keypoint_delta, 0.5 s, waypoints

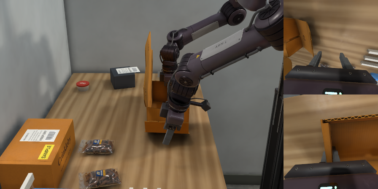R 117 689 1462, 0 100 0, -10 0 -99, 9. L 74 605 989, -23 95 23, -10 21 -97, 60. Base. Camera 1501, -1 42 91, 100 2 0

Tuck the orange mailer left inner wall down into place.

R500501500500501496501501505 L509480565494505469501494528 B500500500
